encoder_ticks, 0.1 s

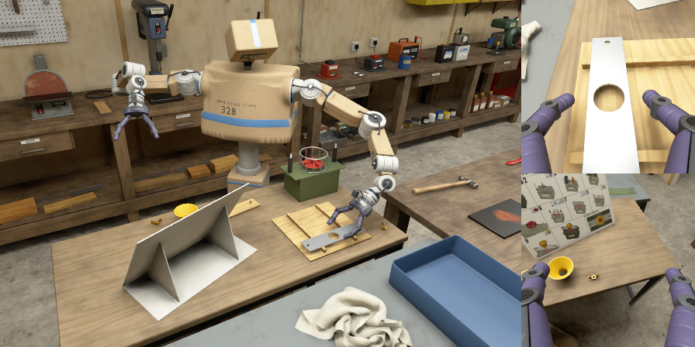R joints 67 77 -34 134 -71 -10 -150, 441 -319 319, 75 32 -57, 40 -92 1, 126, tips 0 -74 146, 0 74 147. L joints 45 69 -65 62 -33 41 132, 464 464 53, 55 -61 -58, -74 -67 0, 77, tips 0 47 147, 0 -46 147. Torso joints 577. Base. Camera 1640 442 924, -85 -20 -49, -23 97 1
2814,2922,1663,3572,1241,1939,340,126,0,-74,146,0,74,147,2561,2835,1307,2750,1667,2516,3551,77,0,47,147,0,-46,147,577,0,0,2048

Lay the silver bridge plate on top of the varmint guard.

2814,2922,1663,3571,1241,1939,340,126,0,-74,146,0,73,147,2563,2833,1306,2749,1667,2515,3548,76,0,47,147,0,-46,147,577,0,0,2048
